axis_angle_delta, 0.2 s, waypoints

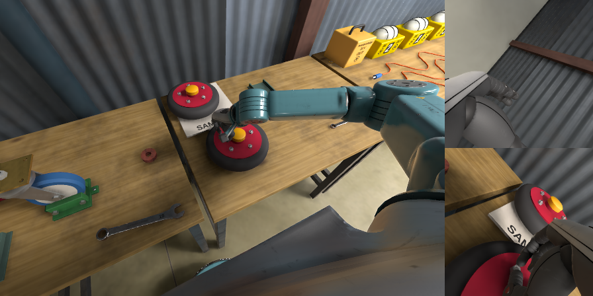R 496 -202 56, 0 0 -100, 99 16 0, 1, tips 18 35 105, 19 60 107, 6 44 74. L 434 438 631, 100 -9 2, -8 -96 -26, 96, tips 15 12 123, 21 -106 124, 4 -106 125. Base. Head -25 54. Camera 134 -31 535, 53 -25 -81, -42 -91 0

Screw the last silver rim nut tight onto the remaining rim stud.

right position: 0.0 0.0 -0.1; rotation: 0.01 0.02 -1.00 20.2; gripper: 0.0; thumb: 0.0 0.6 -0.3; index: 0.1 -0.6 -0.3; middle: 0.0 0.0 -0.1
left position: 0.0 0.0 0.0
